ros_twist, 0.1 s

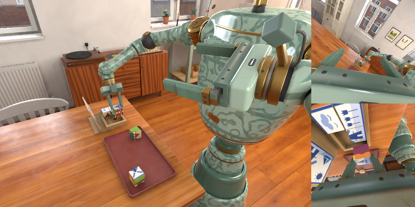R 415 -435 108, 0 56 -83, -100 -3 -2, 44. L 429 145 532, 38 -92 -7, -87 -39 30, 110. Base. Camera 638 394 649, -42 -74 -53, -87 49 0

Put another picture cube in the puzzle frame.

right_twist: {linear: {x: 0.001, y: -0.006, z: -0.008}, angular: {x: 0.02, y: 0.04, z: 0.00}}
right_gripper: {position: 0.034}
left_twist: {linear: {x: 0.000, y: 0.000, z: 0.000}, angular: {x: 0.00, y: 0.00, z: 0.00}}
left_gripper: {position: 0.110}
cmd_vel: {linear: {x: 0.000, y: 0.000}, angular: {z: 0.00}}
